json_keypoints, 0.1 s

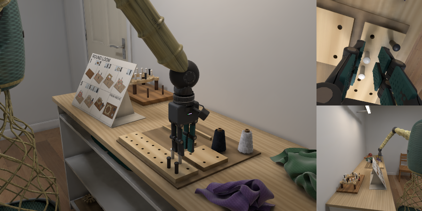R 628 -685 93, 0 0 -100, -98 -20 0, 26. Base. Camera 237 -1443 521, 36 88 -33, 92 -38 -1
{"arm": {"points": [627.4, -685.8, 212.7, 650.4, -680.7, 92.8, 605.0, -689.9, 92.7]}, "base": [0.0, 0.0, 0.000]}

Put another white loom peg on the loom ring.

{"arm": {"points": [627.0, -685.2, 204.0, 650.0, -680.1, 84.1, 604.7, -689.3, 83.9]}}
